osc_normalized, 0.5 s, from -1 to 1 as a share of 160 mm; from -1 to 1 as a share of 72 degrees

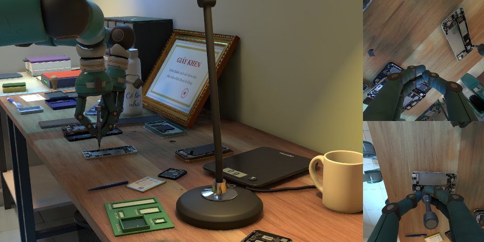R 511 -85 71, 0 0 -100, 100 -2 0, 3, tips 0 -9 145, 12 9 146, -12 13 146. L 580 45 55, -29 -12 -95, -70 -65 29, 0, tips 0 6 145, 12 -4 146, -12 -3 146. Base. Camera 172 -1256 391, 43 87 -25, 90 -45 -2

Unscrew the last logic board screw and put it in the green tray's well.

[0.030, -0.005, -0.002, 0.002, -0.004, -0.761, 1.00, 0.000, 0.000, 0.000, 0.000, 0.000, 0.000, 0.000, -0.006, 0.000, 0.000, 0.000, 0.000, 0.000, 0.000, 0.000, 1.00, 0.000, 0.000, 0.000, 0.000, 0.000, 0.000, 0.000, 0.000, 0.000, 0.000, 0.000, 0.000]
